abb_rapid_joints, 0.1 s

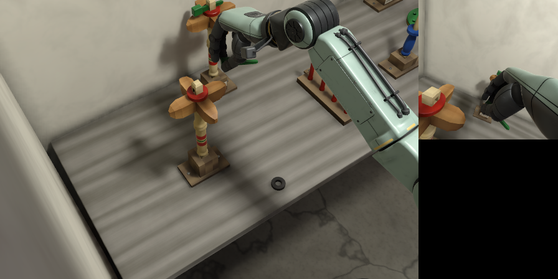R joints -1 1 111 6 -61 10, 631 63 254, 24 21 -95, 97 -10 22, 9, tips 20 42 148, 30 69 150, 8 70 150, -13 49 75. Torso joints 777. Camera 52 462 925, 51 -31 -81, -56 -83 -4
MoveAbsJ [-1.4,1.2,111.2,5.7,-61.2,10.0], vmax, fine, tool0;
g_MoveTo 8.6;
Set_thumb [20.0,41.9,148.3];
Set_index [30.1,69.4,149.8];
Set_middle [8.3,69.9,149.9];
Set_ring [-13.3,48.6,75.3];
Set_torso [777.1];

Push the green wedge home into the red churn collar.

MoveAbsJ [-5.2,4.3,113.8,5.0,-66.6,10.6], vmax, fine, tool0;
g_MoveTo 5.6;
Set_thumb [19.7,44.0,147.7];
Set_index [30.7,68.7,148.9];
Set_middle [8.2,68.9,149.8];
Set_ring [-13.3,48.7,75.2];
